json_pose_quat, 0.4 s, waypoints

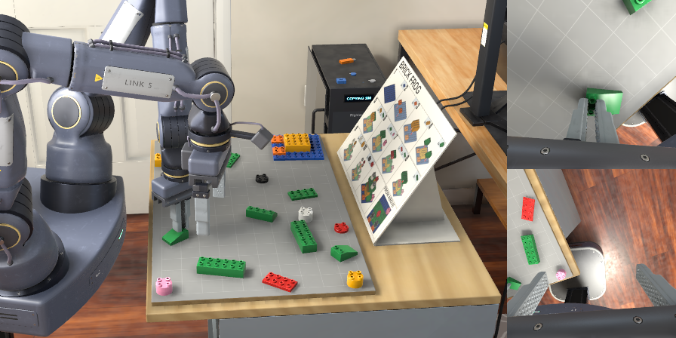R 421 -161 287, 0 0 -100, 0 -100 0, 110. L 282 147 43, 0 0 -100, -62 -78 0, 9. Base. Camera 689 -1326 1031, -15 86 -49, 99 17 1
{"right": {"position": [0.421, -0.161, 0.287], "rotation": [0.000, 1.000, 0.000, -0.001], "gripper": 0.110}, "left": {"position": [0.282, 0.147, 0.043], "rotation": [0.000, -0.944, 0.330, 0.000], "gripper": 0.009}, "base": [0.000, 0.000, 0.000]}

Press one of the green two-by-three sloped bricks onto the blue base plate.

{"right": {"position": [0.422, -0.161, 0.287]}, "left": {"position": [0.285, 0.150, 0.065], "rotation": [0.001, -0.944, 0.330, 0.000], "gripper": 0.000}, "base": [0.000, 0.000, -0.001]}
